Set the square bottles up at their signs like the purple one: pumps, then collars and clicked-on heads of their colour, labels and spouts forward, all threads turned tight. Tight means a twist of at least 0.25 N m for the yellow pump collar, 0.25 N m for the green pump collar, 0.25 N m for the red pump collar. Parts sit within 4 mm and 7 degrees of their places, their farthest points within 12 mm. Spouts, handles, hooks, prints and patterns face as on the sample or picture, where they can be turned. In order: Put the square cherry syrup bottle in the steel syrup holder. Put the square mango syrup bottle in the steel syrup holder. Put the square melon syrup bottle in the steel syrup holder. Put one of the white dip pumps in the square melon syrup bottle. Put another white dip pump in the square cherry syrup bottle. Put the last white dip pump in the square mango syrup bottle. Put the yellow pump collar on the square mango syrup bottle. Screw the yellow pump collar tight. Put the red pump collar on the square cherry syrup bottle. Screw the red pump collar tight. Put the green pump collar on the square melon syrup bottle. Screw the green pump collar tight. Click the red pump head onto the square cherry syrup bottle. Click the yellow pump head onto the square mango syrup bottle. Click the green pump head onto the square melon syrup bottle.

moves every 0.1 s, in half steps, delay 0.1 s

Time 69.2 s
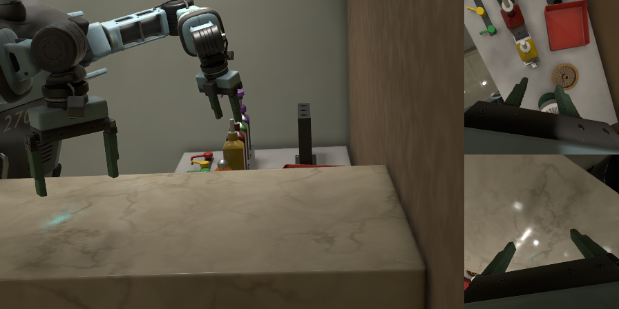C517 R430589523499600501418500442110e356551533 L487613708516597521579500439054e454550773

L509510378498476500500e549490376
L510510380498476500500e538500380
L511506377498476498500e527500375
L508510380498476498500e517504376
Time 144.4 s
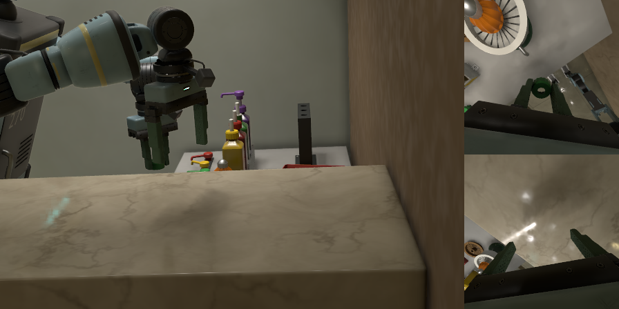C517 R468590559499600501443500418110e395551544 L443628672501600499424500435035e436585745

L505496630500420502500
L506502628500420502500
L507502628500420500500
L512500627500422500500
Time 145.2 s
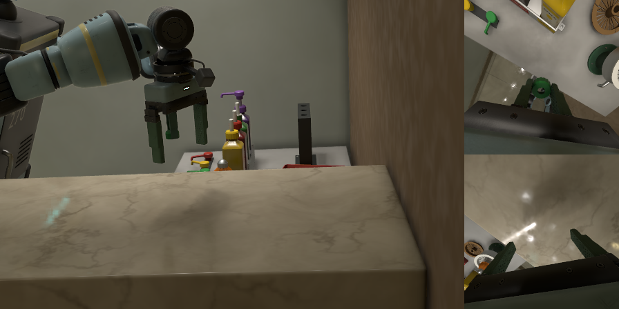C517 R468589559499600501443500418110e395551544 L448626724501600499527499404035e415580794

L565476608500422500500
L571474601500422500500
L577472598502422500500
L580470597502422500500
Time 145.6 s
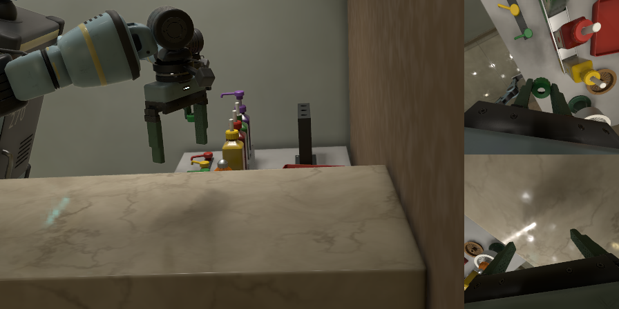C517 R468589559499600501443500418110e395551544 L463620752501600500582499442035e406576802

L580468593500422498500
L580470593500422498500e521480486
L579470592502424498500
L572472585502432498500
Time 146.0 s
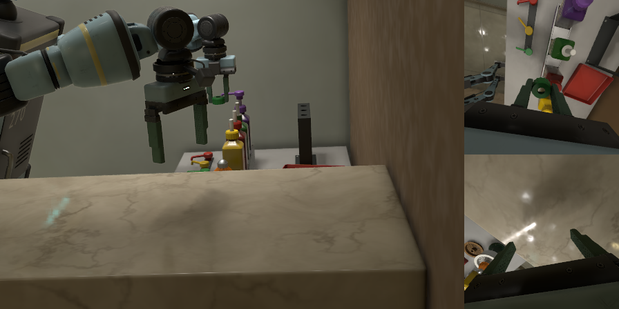C517 R468589559499600501443500418110e395551544 L480613773500600500600500499035e409573801

L556480565502446498500
L538486541502464498500
L522492521502482498500
hold
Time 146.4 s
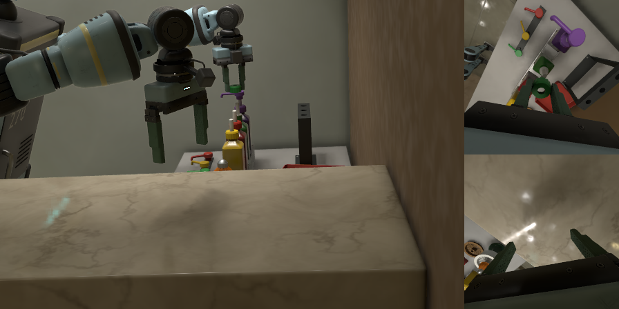C517 R468590559499600500443500418110e395551544 L490610785500600500595500533035e415570795

L502500500500500500500
hold
L500500500500500500500
L500506500
L500518502
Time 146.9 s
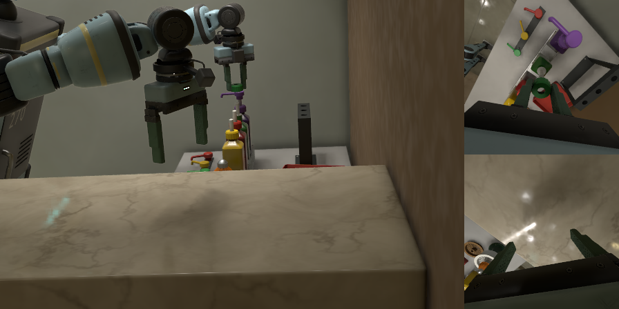C517 R468589559499600501443500418110e395551544 L491609786500600501594499535035e416569794

L499534506
L498550508498500500500
L497552505
L500542502498500502500
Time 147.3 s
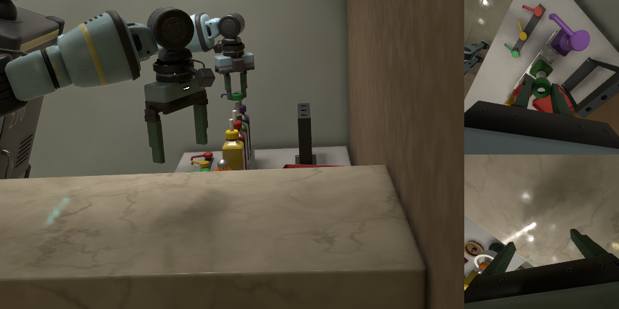C517 R468589559499600501443500418110e395551544 L491618787500600500594500535035e415572795

L500530498
L500522498
L500514500
hold
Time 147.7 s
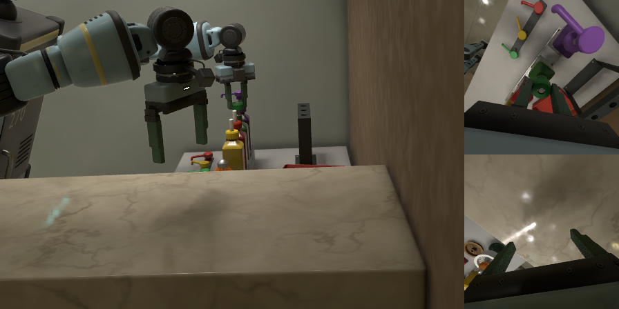C517 R468589559499600501443500418110e395551544 L490624787500600500594500535035e415575795

hold
hold
L500506500500474500500e498498502
L500516500500446500500
L500520502500436500500
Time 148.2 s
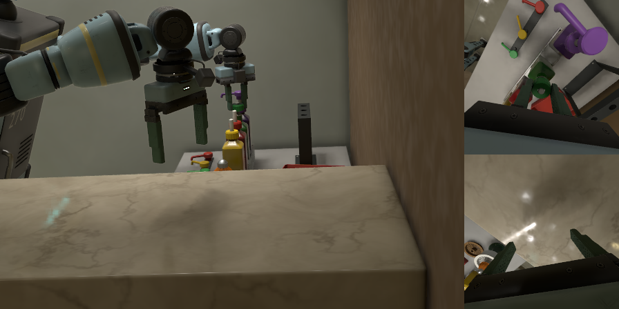C517 R468589559499600501443500418110e395551544 L491625787500600500593500538035e415575795

L500520500500438500500
L500516500500446498500
L500512500500458498500
L500512500500472500500
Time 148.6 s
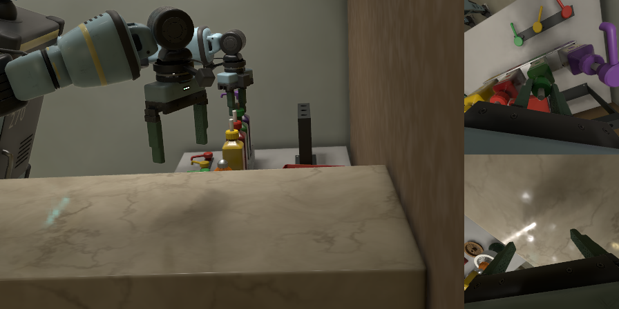C517 R468589559499600501443500418110e395551544 L490629788500600500562500578035e414578795

L502512500500492500500
L502502500500540500500e502494500
L500504500500590500500
L500504500500612500500
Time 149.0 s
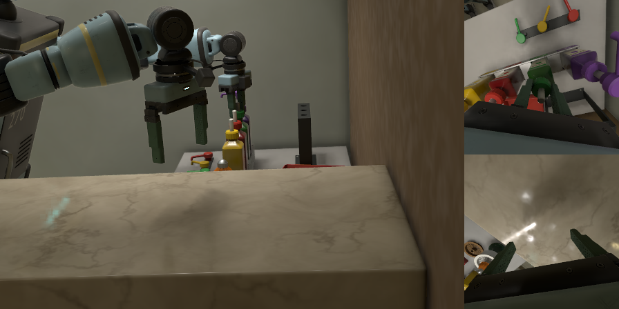C517 R468589559499600501443500418110e395551544 L490630787500600499556500583035e414578795

L500504500500616500500
L500504500502616500500e502492500
L500504500502616500500
L500504500500616502500
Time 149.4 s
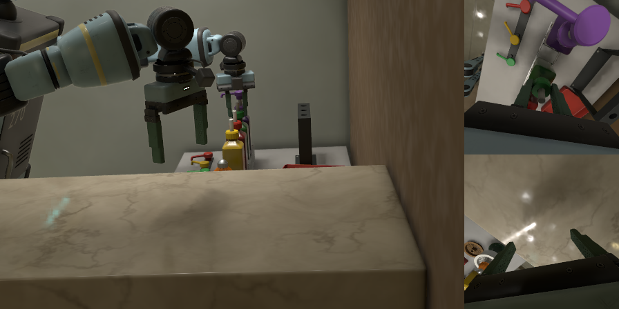C517 R468589559499600501443500418110e395551544 L490630788500600500600500505035e414577795

L500504500500618502500
L498504500502616500500
L498504500502616500500e499492504
L498504502502616502500
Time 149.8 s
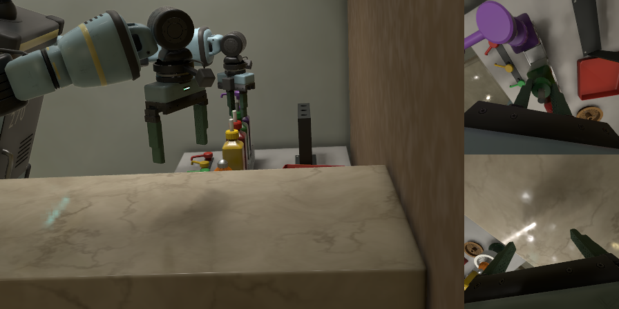C517 R468590559499600501443500418110e395551544 L491630787500600500569499427035e414576795

L498504502502616502500
L498504502502616500500
L498504502502616500500
L497504503502614502500e500492500
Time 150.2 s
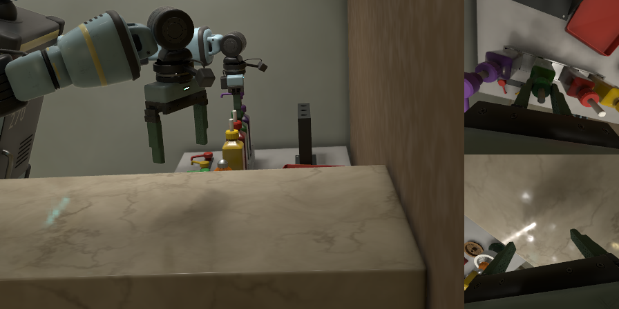C517 R468590559499600501443500418110e395551544 L491630787500600500489500401035e414575795

L499504504502614502500
L499504504502616500500
L497504503502616500500
L499504506502614500500
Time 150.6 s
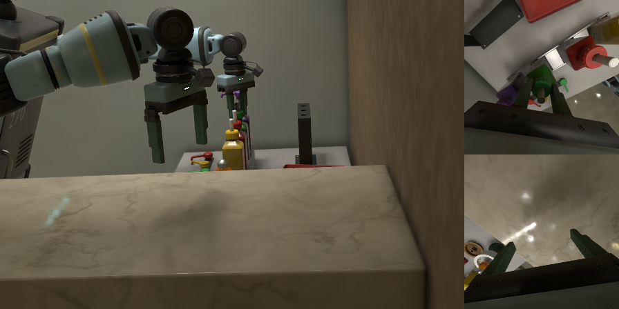C517 R468590559499600501443500418110e395551544 L491630787500600500417500444035e414574795

L499504506502616500500
L499504506502616500500e500492502
L499504504502614500500
L499504504502616500500
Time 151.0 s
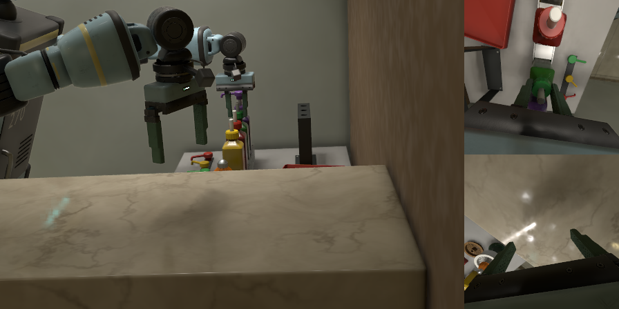C517 R468589559499600501443500418110e395551544 L490630787500600500403500526035e414574795

L501504504500616500500
L501504504500618500500
L501504504502608500512e500494502
L502504502502568500500
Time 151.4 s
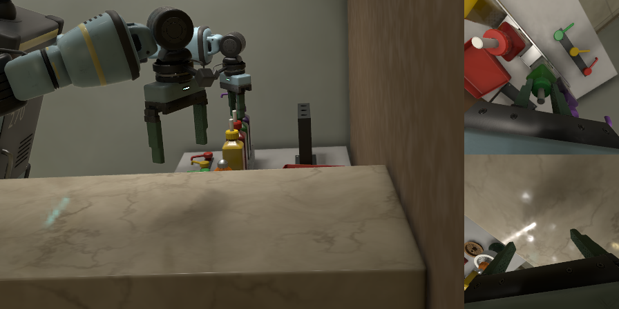C517 R467590559499600501443500418110e395551544 L490630787500600499448501585035e414574796

L500502502500524500500
L500498500
hold
hold
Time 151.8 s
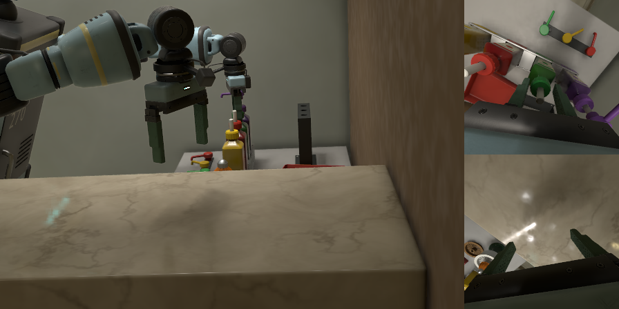C517 R468589559499600501443500418110e395551544 L490631788500600500486500599047e414573796

hold
L500500500500452500500
L500500500500404500500
L500500500500388500500
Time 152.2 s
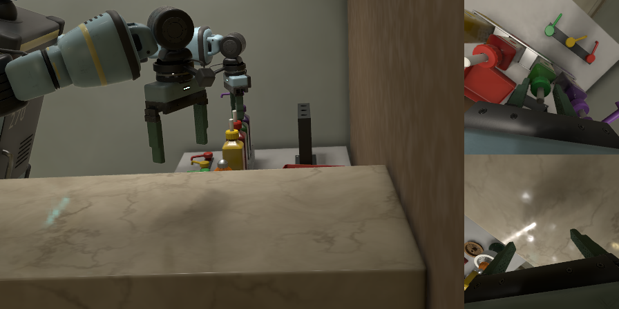C517 R468589559499600501443500418110e395551544 L490631788500600500462500593047e414573796

L500500500500386500500e500498500
L500500500500386500500
L500500500500388500500
L500502500500386500500
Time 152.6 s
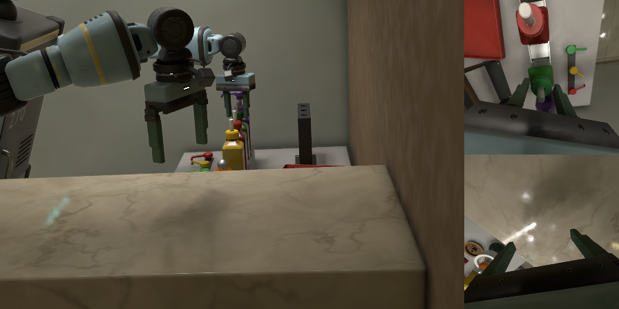C517 R468589559499600501443500418110e395551544 L490631788500600500405500533047e414574796

L500500500500384500500
L500500500500384500500e500496500
L500500500500386500500
L500498500500386500500
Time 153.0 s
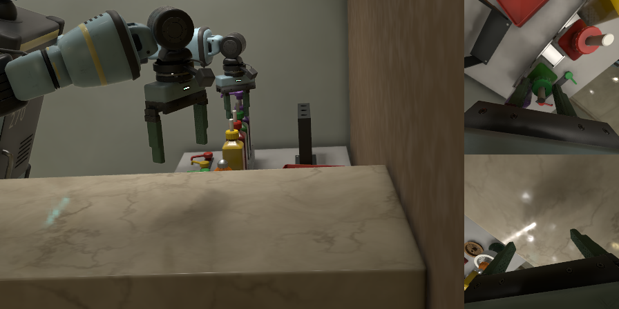C517 R468589559499600501443500418110e395551544 L490631788500600500409500459047e414574796

L500502500500386500500
L500500500500386500500
L498500500500386500500
L500500498500386500500e502500498
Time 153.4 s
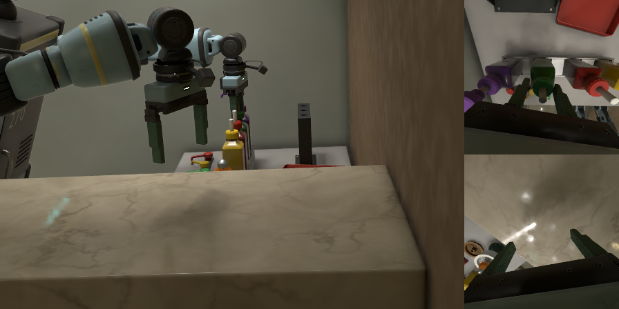C517 R468589559499600501443500418110e395551544 L490631788500600500483500402047e414575795

L500500498500386500500
L500500500500386500500
L500500500500386500500
L500500500500386500500e500500500
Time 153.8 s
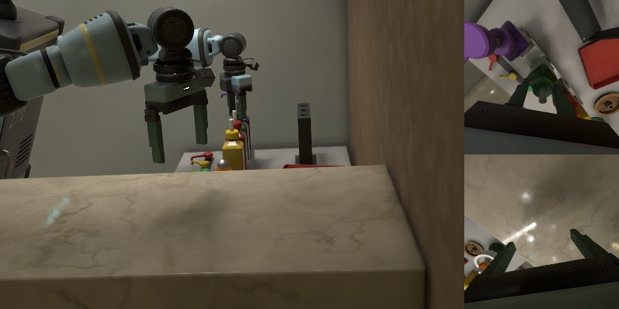C517 R468589559499600501443500418110e395551544 L490631788500600500564500423047e414576795

L500500500500386500500
L500500500500384500500
L500502500500386500500
L500500502500388498500
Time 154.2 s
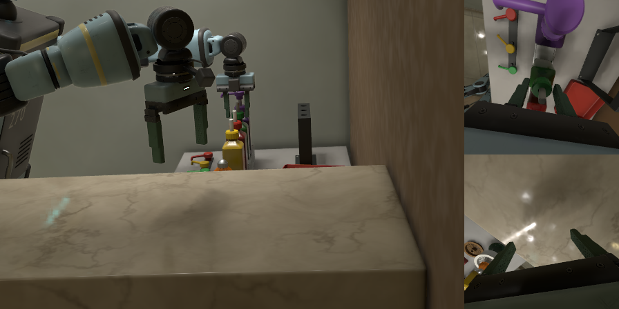C517 R468589559499600501443500418110e395551544 L490631787499600499600501498047e414577795

L500500500500386498500e500502502
L500500500500384500500
L502500500500394500485
L500502500500432500500
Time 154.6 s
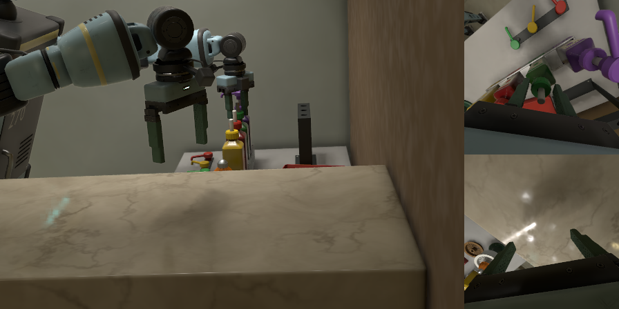C517 R468589559499600501443500418110e395551544 L490631788500600500567500574047e414578795

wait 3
L500498500500500500496
hold
hold
L500498500500548500500e502490502
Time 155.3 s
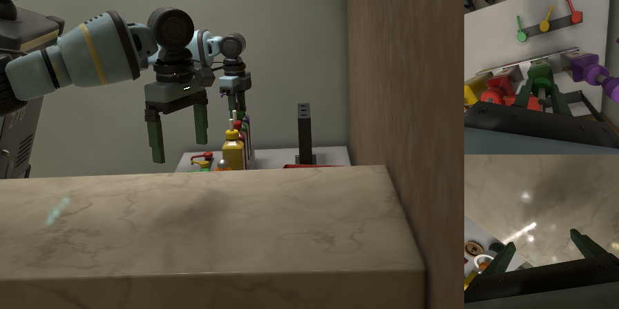C517 R468589559499600501443500418110e395551544 L490631787500600500551500586036e414579795

L500500500500596500500
L500500500500612500500
L500500500500614500500
L500500500500614502500
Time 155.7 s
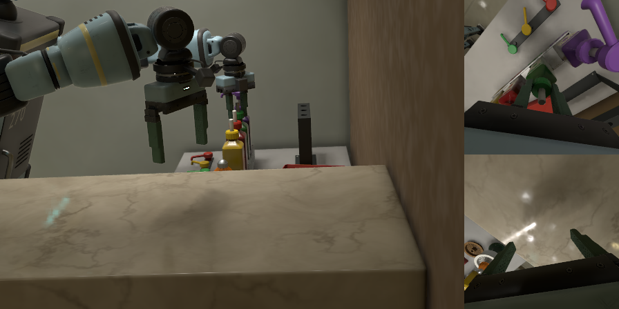C517 R468589559499600501443500418110e395551544 L490631787500600500589500545036e414578795

L500500500500614502500e502490498
L498500500500614502500
L498500502500614502500
L498500502502614502500
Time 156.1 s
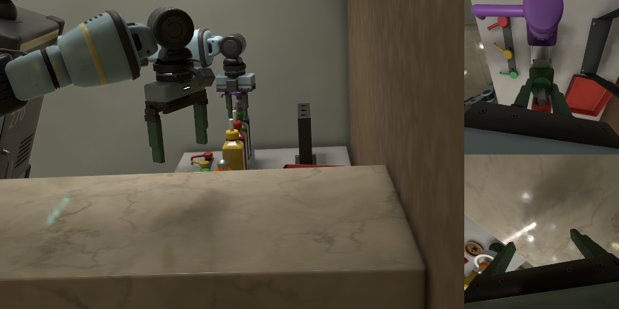C517 R468589559499600501443500418110e395551544 L491631787500600499592500462036e414576795

L498500502502616500500
L498500502502614500500e504492501
L500500502502614502500
L500500502502614502500
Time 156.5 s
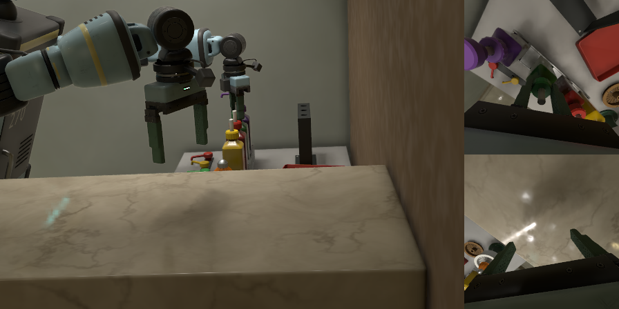C517 R468589559499600501443500418110e395551544 L490631787500600499531499405036e414576795

L500500502502616500500
L497500503502614500500
L499500504502612500500e500492502
L499500504502614500500
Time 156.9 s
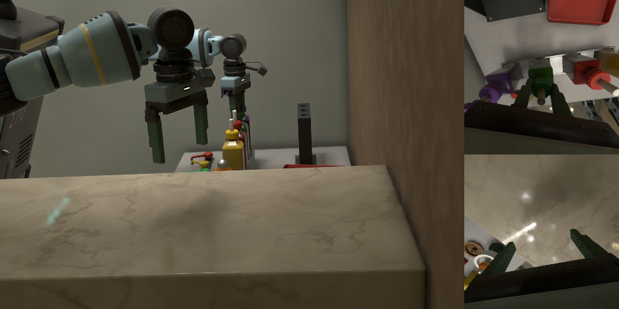C517 R468590559499600501443500418110e395551544 L491631787500600499457499410036e414576795

L499500504502616500500
L499500504502616500500
L499500504502614500500
L499500504502612498500e499490504
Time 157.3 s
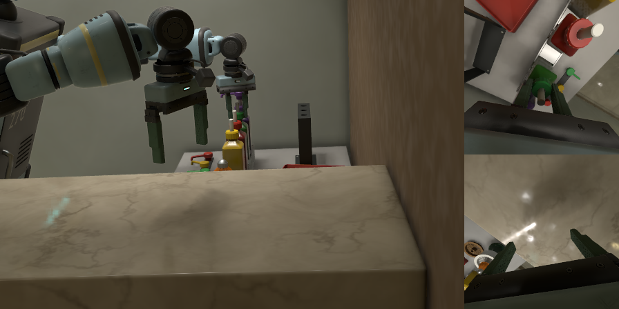C517 R468590559499600501443500418110e395551544 L490632787500600499401500485036e414575795

L500500502502612498500
L500500502502614500500
L500500502500616500500
L500500502500612500500
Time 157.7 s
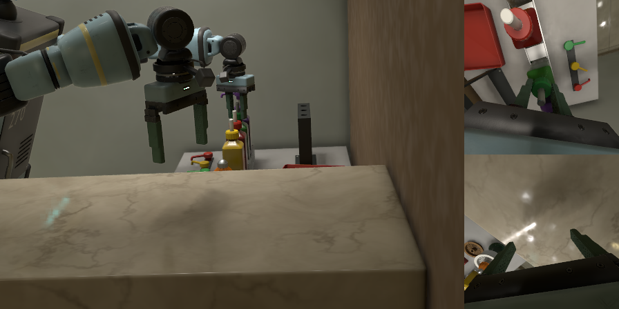C517 R468589559499600501443500418110e395551544 L490632787500600500417500556036e414574796

L500500502500606500512
L500500502500566500500
L500500500502524500500
hold
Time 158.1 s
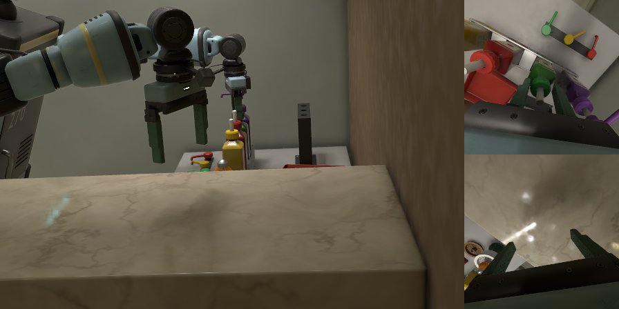C517 R468589559499600501443500418110e395551544 L490632788500600499484501599048e414574796

L502500498500500500500
hold
L500498500
hold
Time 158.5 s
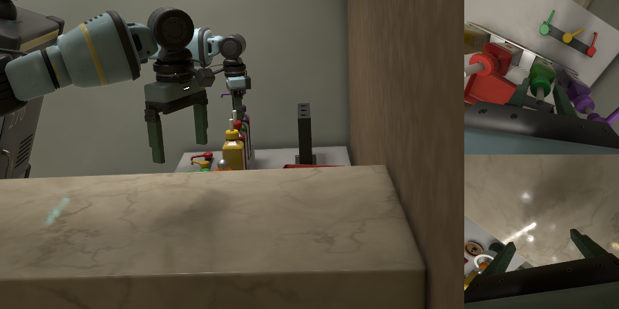C517 R468590559499600501443500418110e395551544 L491632788500600500486500599048e414574796

L500500500
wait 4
L500502500
hold
hold
